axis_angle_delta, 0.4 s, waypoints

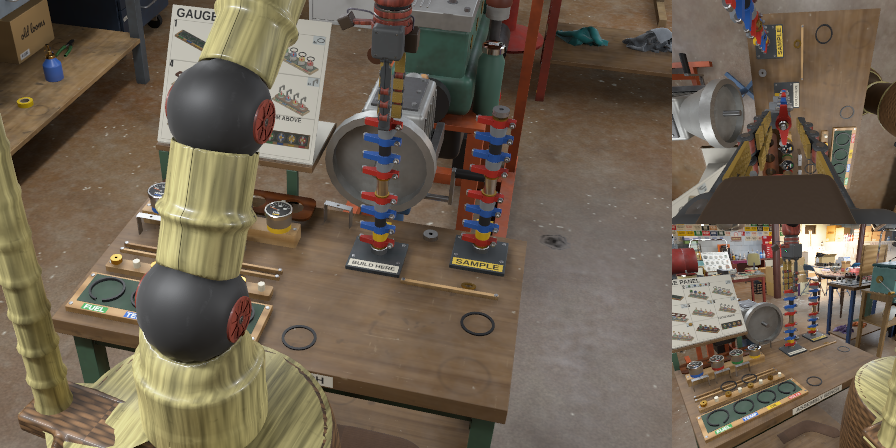R 700 1 1107, 0 0 -100, -99 -15 0, 41. Camera -550 -412 1806, 75 31 -59, 39 -92 2

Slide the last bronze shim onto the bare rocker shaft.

position: 0.1 -2.0 2.1
